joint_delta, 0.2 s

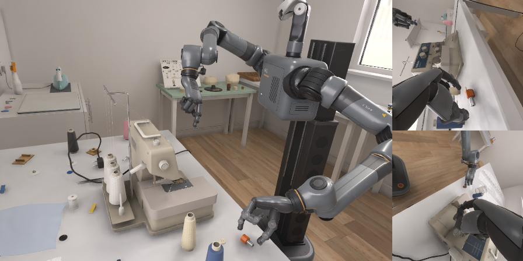R joints 114 33 -92 96 116 -49 -44, 517 145 1000, 41 -12 -91, -42 86 -30, 0, tips 35 77 95, 30 110 121, 6 40 65, -13 38 60. L joints -55 48 18 106 -37 20 30, 352 531 787, 59 43 -68, -69 71 -14, 31, tips 17 -13 124, 26 -78 125, 6 -44 75, -13 -40 66. Torso joints 594. Base. Camera 605 1051 1312, -14 -91 -38, -99 12 6

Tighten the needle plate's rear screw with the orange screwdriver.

Rt500500500i500499500m500500500r500500500 L501499500499500501499500t500500500i499500500m500500500r500500499 B500500500
